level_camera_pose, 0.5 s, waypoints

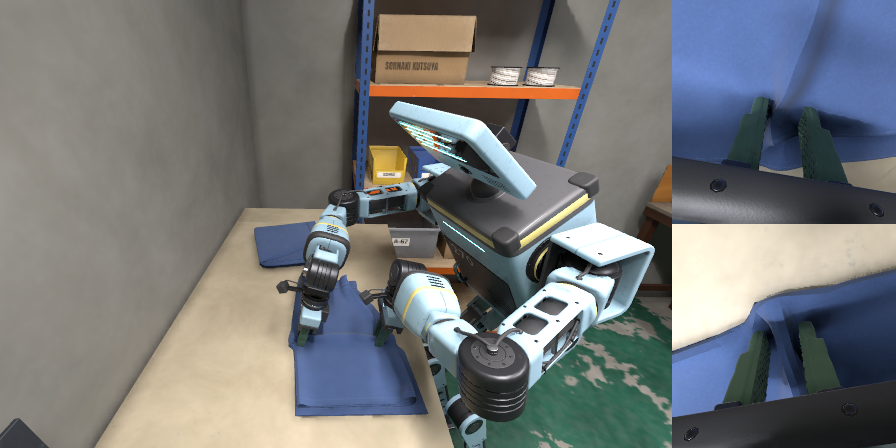R -81 657 639, -26 96 0, 0 0 100, 25. L 123 658 641, -27 96 0, -1 0 100, 26. Base. Camera 676, 1 45 89, 100 -1 0
R480664410474596500500500600025 L531664410473596500499500600026 B500500500

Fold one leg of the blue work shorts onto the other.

R480665410474597500500500600021 L531665410473596500499500600020
